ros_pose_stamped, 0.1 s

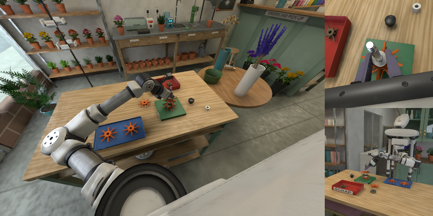R 683 -247 127, 22 -67 -71, -95 -32 0, 27. Base. Camera 243 -28 560, 62 -24 -75, -36 -93 0
pose: {position: {x: 0.6826, y: -0.2475, z: 0.1269}, orientation: {x: 0.750, y: -0.541, z: 0.309, w: 0.223}}
gripper: {position: 0.0268}
base: {forward: 0.0000, left: 0.0000, turn_left: 0.000}

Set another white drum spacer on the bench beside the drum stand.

pose: {position: {x: 0.6826, y: -0.2475, z: 0.1639}, orientation: {x: 0.750, y: -0.541, z: 0.308, w: 0.222}}
gripper: {position: 0.0000}
